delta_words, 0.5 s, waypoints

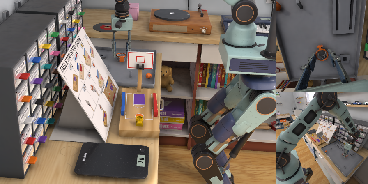R -54 748 1894, 0 100 1, -99 0 -12, 48. Base. Camera 795, 2 45 89, 100 -4 0

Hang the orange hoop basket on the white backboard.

R right 3 up 81 near 15 ccw 10 close 9 B500500500
